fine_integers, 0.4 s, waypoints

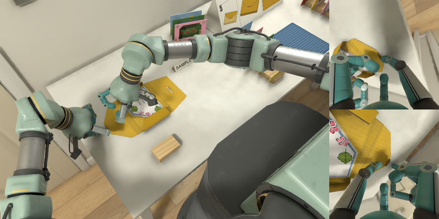R 527 186 845, -1 50 -87, -2 87 50, 20, tips 0 -15 153, 17 9 108, -17 10 108. L 529 250 824, 0 -44 -90, -1 90 -44, 10, tips 0 0 147, 17 -9 108, -17 -10 108. Base. Camera 116 298 1496, 43 -32 -84, -61 -79 -1
52683,18556,84485,320,-30293,-8066,1983,0,-1518,15274,1682,935,10785,-1670,972,10843,52854,24971,82394,223,-30581,7060,959,0,12,14680,1656,-949,10848,-1653,-973,10837,0,0,0

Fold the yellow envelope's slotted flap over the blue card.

52677,18495,84509,243,-30300,-8052,1031,0,-118,14674,1688,933,10776,-1662,957,10894,52917,24936,82353,299,-30661,7050,971,0,47,14743,1659,-943,10840,-1603,-914,10865,36,-51,6
